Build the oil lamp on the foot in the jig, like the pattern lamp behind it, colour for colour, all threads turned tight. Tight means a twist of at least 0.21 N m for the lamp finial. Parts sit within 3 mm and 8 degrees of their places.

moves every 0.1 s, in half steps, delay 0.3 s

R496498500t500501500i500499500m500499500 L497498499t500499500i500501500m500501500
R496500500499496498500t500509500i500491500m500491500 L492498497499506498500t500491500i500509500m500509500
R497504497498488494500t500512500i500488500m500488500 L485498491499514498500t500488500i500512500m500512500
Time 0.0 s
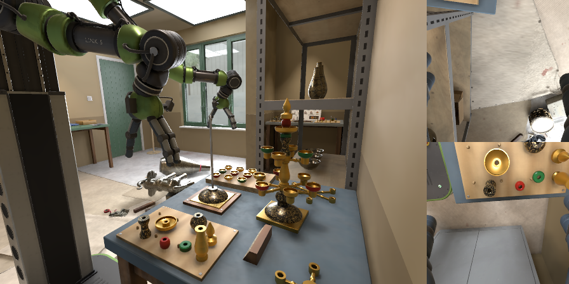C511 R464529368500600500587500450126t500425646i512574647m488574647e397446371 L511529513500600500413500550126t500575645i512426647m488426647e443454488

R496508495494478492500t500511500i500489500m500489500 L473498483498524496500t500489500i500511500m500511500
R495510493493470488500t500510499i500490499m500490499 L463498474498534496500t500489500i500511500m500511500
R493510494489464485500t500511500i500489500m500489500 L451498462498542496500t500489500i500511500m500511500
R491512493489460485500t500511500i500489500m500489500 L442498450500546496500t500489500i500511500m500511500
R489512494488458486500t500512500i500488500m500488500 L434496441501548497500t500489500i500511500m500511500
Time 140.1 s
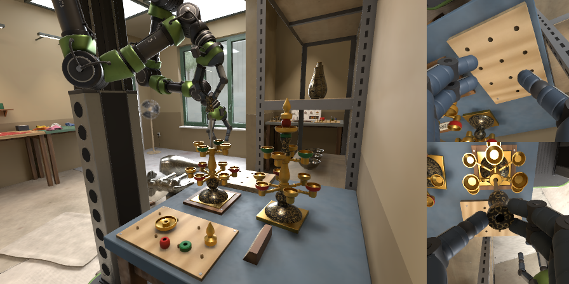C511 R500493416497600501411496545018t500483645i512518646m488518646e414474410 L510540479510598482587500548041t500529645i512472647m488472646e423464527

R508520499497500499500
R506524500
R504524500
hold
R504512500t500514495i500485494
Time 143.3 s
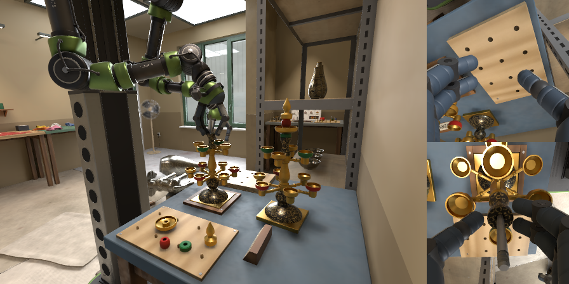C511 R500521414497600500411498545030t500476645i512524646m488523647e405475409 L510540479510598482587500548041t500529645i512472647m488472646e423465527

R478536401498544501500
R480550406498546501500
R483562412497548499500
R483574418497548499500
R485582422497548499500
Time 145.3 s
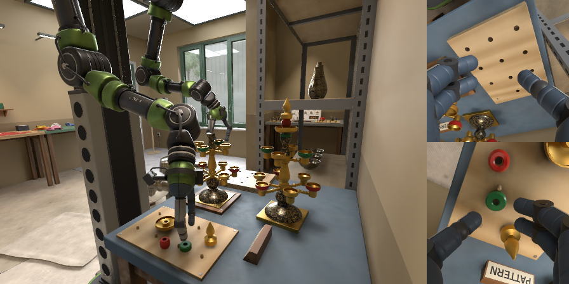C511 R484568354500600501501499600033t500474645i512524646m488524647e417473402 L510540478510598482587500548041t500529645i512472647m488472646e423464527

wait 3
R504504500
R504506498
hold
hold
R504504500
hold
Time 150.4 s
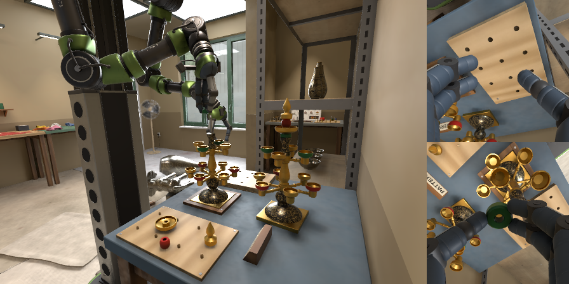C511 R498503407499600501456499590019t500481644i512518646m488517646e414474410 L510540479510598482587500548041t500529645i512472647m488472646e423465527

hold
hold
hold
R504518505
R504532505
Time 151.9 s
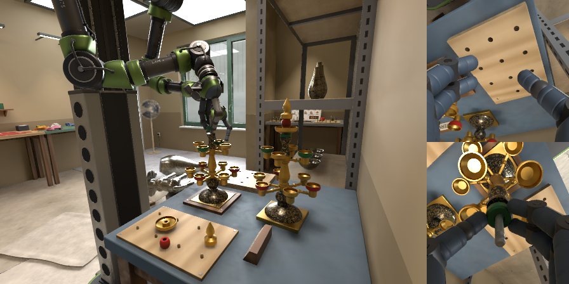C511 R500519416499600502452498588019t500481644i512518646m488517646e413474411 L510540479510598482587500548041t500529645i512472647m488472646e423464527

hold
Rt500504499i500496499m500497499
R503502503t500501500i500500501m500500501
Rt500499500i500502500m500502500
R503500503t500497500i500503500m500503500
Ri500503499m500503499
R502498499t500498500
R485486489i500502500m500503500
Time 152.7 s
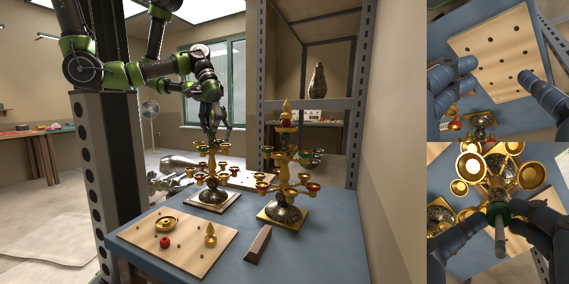C511 R500520416499600502452498588022t500480645i512519646m488518647e413474411 L510540479510598482587500548041t500529645i512472647m488472646e423464527

R463476474t500498501i500502501m500503501
R444488450t500498501i500502501m500503501
R437512427t500494501i500505501m500506501
R436544414t500487500i500513500m500513500
R440570414498500501500t500484500i500516500m500516500
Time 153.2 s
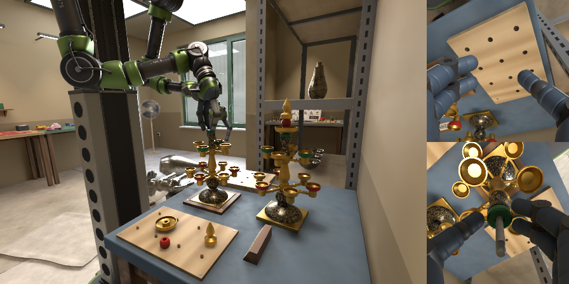C511 R498518415499600502452498588028t500477645i512522646m488522646e411474410 L510540479510598482587500548041t500529645i512472647m488472646e423464527

R445592421
R453604429t500493500
R455612434497500499500
R457616438
R457616438i500501500
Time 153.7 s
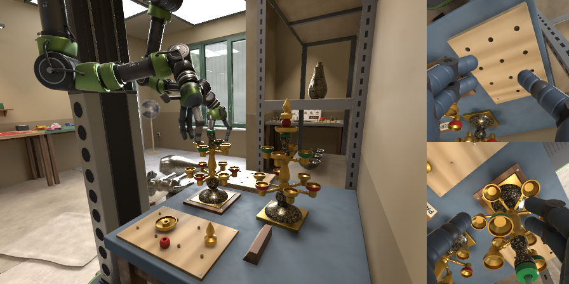C511 R485525399499600502452498588058t500462646i512537647m488537647e396475408 L510540479510598482588500548041t500529645i512472647m488472646e423465527

R457618438
R457616440
R458614442497498499500
R463602448
R471584456
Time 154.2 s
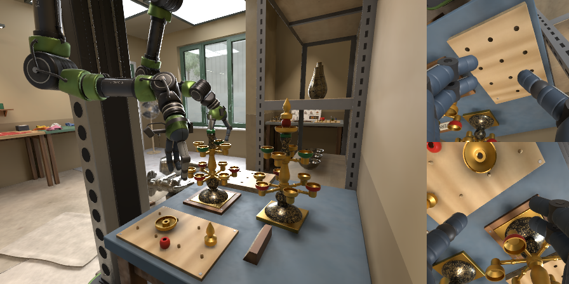C511 R476547386499600501452499588063t500459646i512540647m488540647e388474409 L510540479510598482587500548041t500529645i512472647m488472646e423465527

R481556471
hold
hold
hold
hold
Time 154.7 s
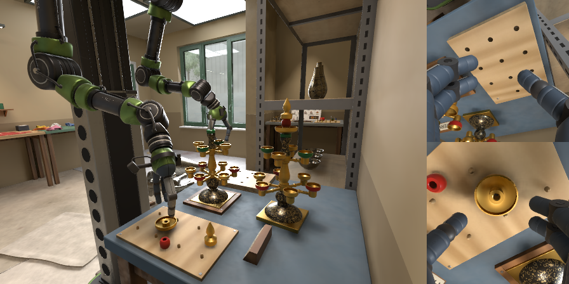C511 R469566376500600500451500587063t500459646i512540647m488540647e389474412 L510540479510598482587500548041t500529645i512472647m488472646e423465527

R503504501
hold
hold
hold
R501504502
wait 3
R503524501500502500500
R503542501
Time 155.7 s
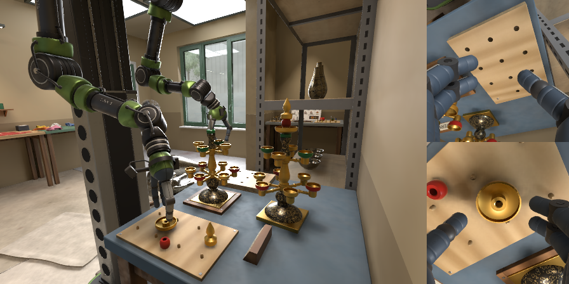C511 R468567375500600500451500587063t500459646i512540647m488540647e389474412 L510540479510598482587500548041t500529645i512472647m488472646e423465527

R503554501
R504552500t500504500i500496500m500496500
R505538502t500507500i500494500m500493500
R503524501t500505500i500496500m500496500
R503514501i500497500m500497500
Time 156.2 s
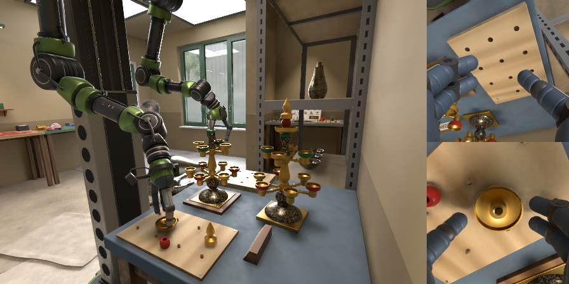C511 R468573375500600500452500588063t500459646i512540647m488540647e391474411 L510540479510598482587500548041t500529645i512472647m488472646e423465527

Ri500495500m500495500
hold
Ri500495500m500499500
Rt500506499i500498499m500498499
Rt500512498i500494499m500493499
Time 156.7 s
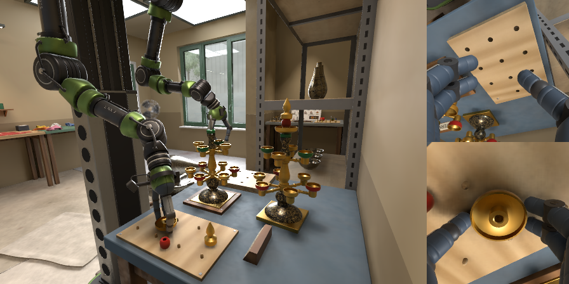C511 R468577375500600500452500588053t500464646i512534647m488534647e393474411 L510540479510598482587500548041t500529645i512472647m488472646e423465527

Rt500518496i500490498m500488498
Ri500489498m500488498
R503500501i500488497m500486497
R503474503
R506442504
R517408519500498500500
R529388533501494502500
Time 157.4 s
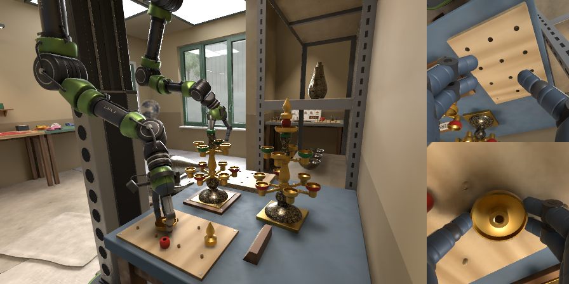C511 R468577375500600500452500588049t500467645i512533646m488533647e394474411 L510540479510598482587500548041t500529645i512472647m488472646e423465527

R540378548503490501500
R545374555503488501500
R547372556503488501500
R547370556501488502500
R547370556501488502500
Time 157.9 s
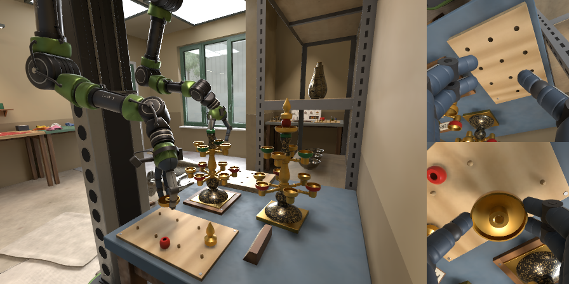C511 R471559379500600500450500587049t500467645i512532646m488533646e387474411 L510540479510598482587500548041t500529645i512472647m488472646e423465527

R548370558503488501500
R548370558503488501500
R545372557503488501500
R548372558501488502500
R550378562501486502500
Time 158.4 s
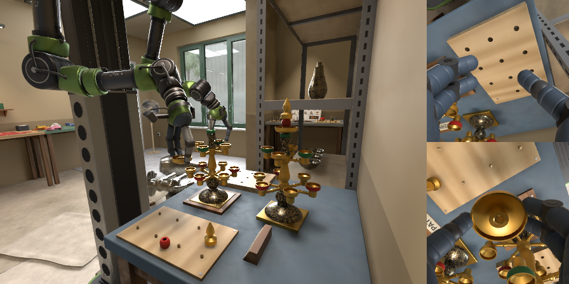C511 R481530391500600500442500582049t500467645i512532646m488533646e390474408 L510540479510598482587500548041t500529645i512472647m488472646e423465527

R561392574501486502500
R568412584503486501500
R571446587503488501500
R564478580503490501500
R545498555
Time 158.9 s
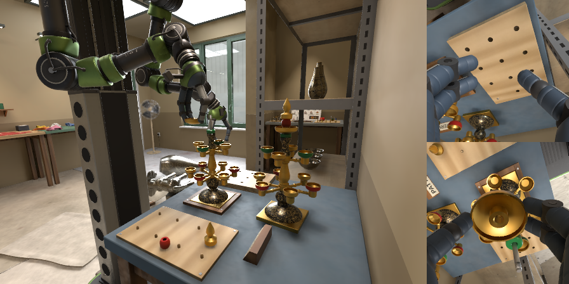C511 R489508402499600501436499577049t500467645i512532646m488533646e400475408 L510540479510598482587500548041t500529645i512472647m488472646e423465527

R526504530
R512504512500498500500
hold
hold
hold
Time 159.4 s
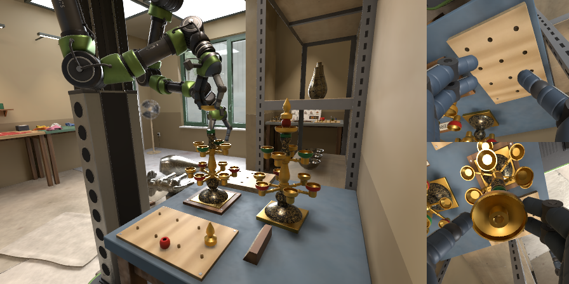C511 R500501415499600501431498573049t500467645i512532646m488533646e413474410 L510541479510598482587500548041t500529645i512472647m488472646e423464527

hold
hold
hold
R504504500
hold
hold
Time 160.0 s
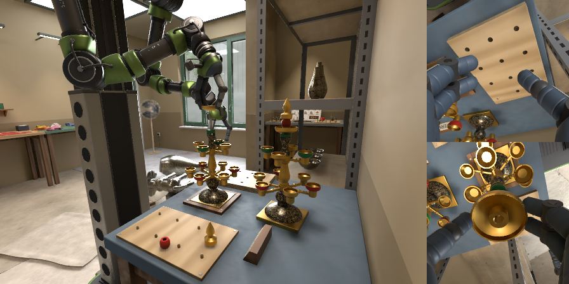C511 R500501416499600501431498572049t500467645i512532646m488533646e414474411 L510540479510598482587500548041t500529645i512472647m488472646e423464527

R503516501
R503528501501500497500
R501540502
R503546501
R503556501
R503566501
R503562501
R503550501
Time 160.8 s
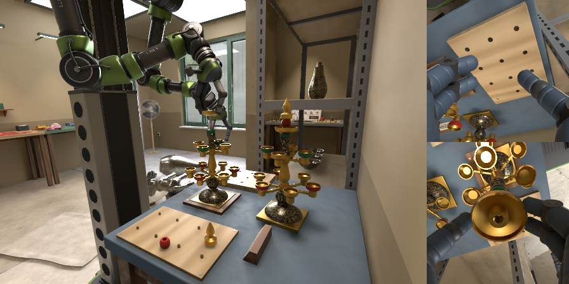C511 R500506416500600502431499572049t500467645i512532646m488533646e411474410 L510540479510598482587500548041t500529645i512472647m488472646e423464527

hold
R504516500
hold
hold
hold
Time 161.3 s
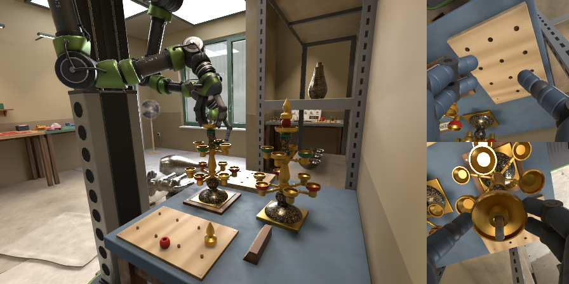C511 R500516416500600502431499572049t500467645i512532646m488533646e409475410 L510540479510598482587500548041t500529645i512472647m488472646e423464527

Rt500511498i500491499m500490498
Rt500504500i500497500m500496500
R503500501t500499500i500501500m500501500
Rt500498500i500502500m500502500
R503500501t500497500i500503500m500503500
R502498499t500496500i500504500m500504500
R488486486t500495500i500505500m500504500
R472480468
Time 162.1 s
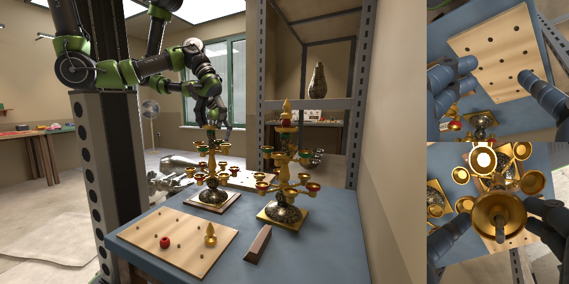C511 R500516416500600502431499572053t500464645i512534647m488535647e409475410 L510540479510598482587500548041t500529645i512472647m488472646e423465527

R461506447500504500500i500503500m500502500
R457544433500508500500
R455578423498510501500
R457594418498512501500t500504500i500496500m500496500
R456600416498512501500t500512500i500488500m500488500
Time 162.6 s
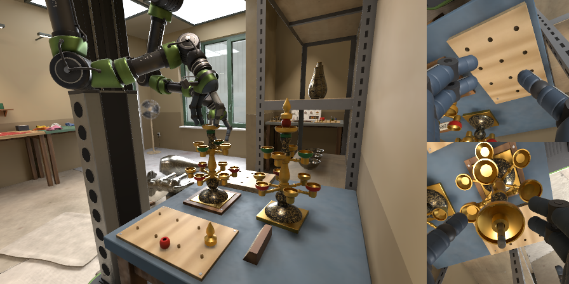C511 R496514412500600502431499573062t500459645i512539647m488539647e405475409 L510540479510598482587500548041t500529645i512472647m488472646e423464527

R458600416498512501500t500512500i500488500m500488500
R460600415497512499500t500512500i500488500m500488500
R461598412497512499500t500502500i500498500m500498500
R461596408497514499500t500507499i500495499m500494499
R463596405498514501500t500501500i500499500m500499500
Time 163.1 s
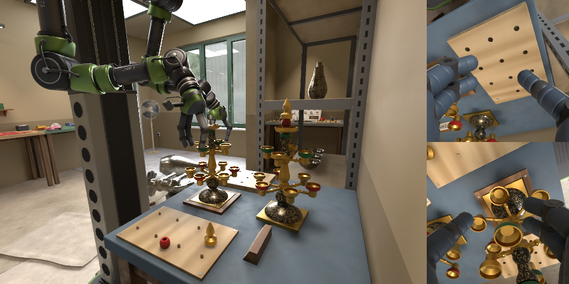C511 R487530395500600502437499578046t500468645i512531647m488531647e394474408 L510540479510598482587500548041t500529645i512472647m488472646e423465527

R466594404498514501500t500506499i500495499m500495499
R470592402498512501500t500502500i500498500m500497500
R470592402498512501500t500504499i500497499m500497499
R470588402497512499500t500509498i500493499m500493499
R475580413497510499500t500501500i500499500m500499500
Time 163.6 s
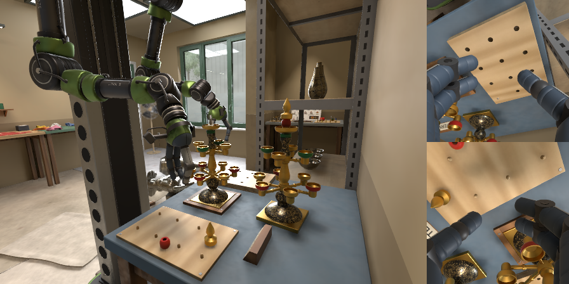C511 R479549377500600501444499583033t500475645i512525646m488525646e391474411 L510540479510598482587500548041t500529645i512472647m488472646e423465527

R479566429497508499500t500505499i500496499m500495499
R489544453498506501500t500495502i500503501m500503501
Ri500502501
hold
hold
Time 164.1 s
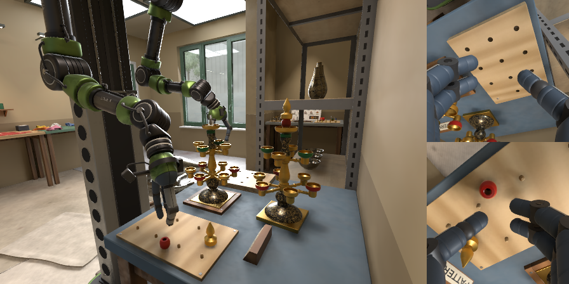C511 R473565358501600501451500587022t500481644i512520645m488520646e398475410 L510540479510598482587500548041t500529645i512472647m488472646e423465527

hold
hold
R503524501
R503544501
R503554501
R503552501t500504500i500496500m500496500
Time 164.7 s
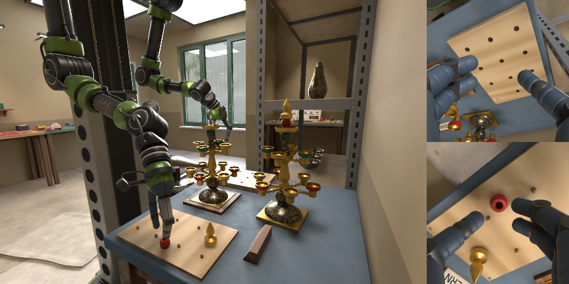C511 R472568355500600500452500588028t500477646i512522646m488522647e400475410 L510540479510598482587500548041t500529645i512472647m488472646e423464527

R504538500t500511500i500489500m500489500
R503524501t500504499i500498500m500497500
R503514501t500502500i500498500m500498500
R503510501t500503499i500498499m500498499
Rt500508498i500494498m500494498
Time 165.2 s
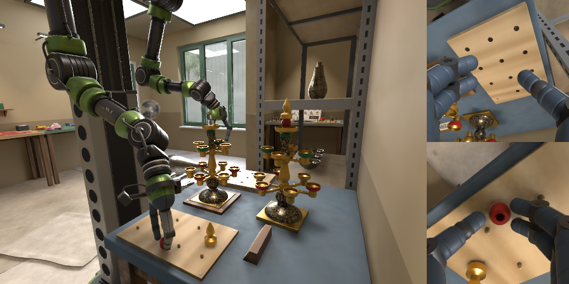C511 R472576355500600500452500588021t500481646i512519647m488519647e404475407 L510540479510598482587500548041t500529645i512472647m488472646e423465527

Rt500511496i500491497m500491497
Rt500511496m500490497
hold
hold
hold
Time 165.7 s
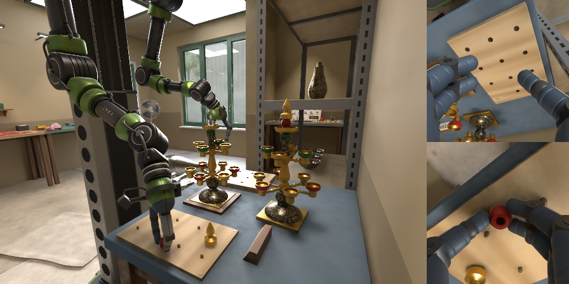C511 R472577355500600500452500588015t500484645i512516646m488517646e404475407 L510540479510598482587500548041t500529645i512472647m488472646e423464527

hold
R501506502
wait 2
R502474504
R505444507
R514414524500494500500
R525400548500488500500
R535392568500482500500
